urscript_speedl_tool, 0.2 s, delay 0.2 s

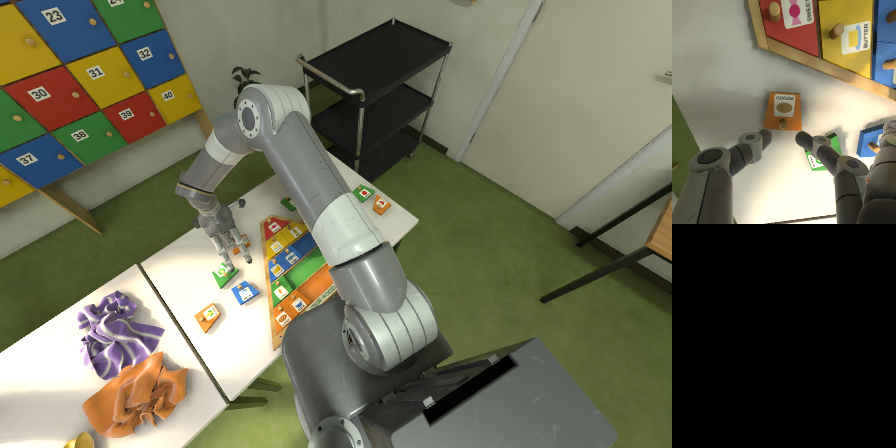R -377 873 485, 0 100 0, 50 0 -87, 30, tips 0 -28 176, 30 124 157, 0 26 178, -30 125 157. Base. Camera 945, 0 85 53, 100 0 0

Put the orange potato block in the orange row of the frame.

speedl(in_tool([0.000, 0.000, 0.000, 0.00, 0.00, 0.00]), a=5)
rq_move(204)
set_thumb([0.000, 0.000, 0.000])
set_index([0.000, 0.000, 0.000])
set_middle([0.000, 0.000, 0.000])
set_ring([0.000, 0.000, 0.000])
set_base([0.000, 0.000, 0.00])
